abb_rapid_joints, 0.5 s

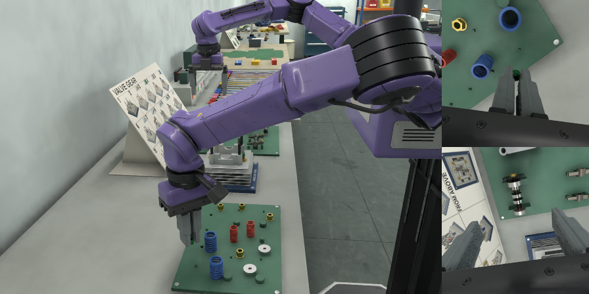R joints 130 40 48 87 -31 -95 -26, 555 -255 189, 0 0 -100, -100 3 0, 94. L joints 131 52 29 97 -47 -73 -6, 514 360 58, 0 0 -100, 79 61 0, 10. Torso joints 700. Base. Camera 379 941 496, 11 -91 -39, -99 -11 -3
T_ROB_R: MoveAbsJ [129.8,40.1,48.3,87.4,-30.7,-95.3,-26.0], vmax, fine, tool0;
T_ROB_R: g_MoveTo 94.0;
T_ROB_L: MoveAbsJ [131.0,52.4,28.5,96.9,-46.6,-73.3,-6.0], vmax, fine, tool0;
T_ROB_L: g_MoveTo 10.0;
Set_torso [699.7];
Set_base [0.0,0.0,0.0];

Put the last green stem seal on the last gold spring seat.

T_ROB_R: MoveAbsJ [130.0,40.2,48.3,87.5,-30.7,-95.3,-25.9], vmax, fine, tool0;
T_ROB_L: MoveAbsJ [133.0,41.6,37.0,100.6,-39.0,-78.2,-3.1], vmax, fine, tool0;
T_ROB_L: g_MoveTo 7.1;
